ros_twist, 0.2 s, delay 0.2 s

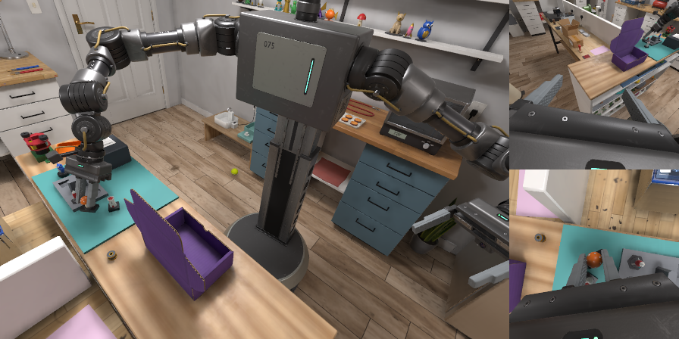R 648 -312 961, 45 12 -88, 25 -97 0, 27. L 404 494 1154, 68 -60 -42, -71 -68 -17, 110. Base. Camera 816 311 1510, -68 -37 -63, -54 83 9

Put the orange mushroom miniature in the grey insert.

right_twist: {linear: {x: -0.028, y: -0.206, z: 0.039}, angular: {x: 0.00, y: -0.01, z: -0.61}}
right_gripper: {position: 0.024}
left_twist: {linear: {x: 0.000, y: 0.000, z: 0.000}, angular: {x: 0.00, y: 0.00, z: 0.00}}
left_gripper: {position: 0.110}
cmd_vel: {linear: {x: 0.000, y: 0.000}, angular: {z: 0.00}}
